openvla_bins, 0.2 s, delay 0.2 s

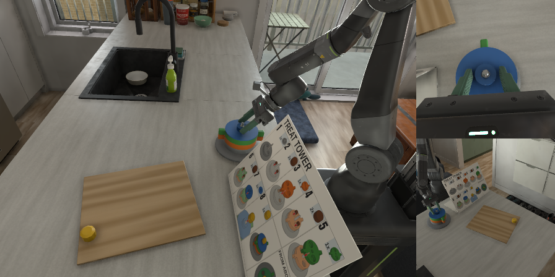R 130 -48 981, -67 56 48, 0 -65 76, 51. Base. Camera 697, 5 -76 -65

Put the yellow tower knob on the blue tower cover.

121 122 114 128 126 126 118 128 128 128
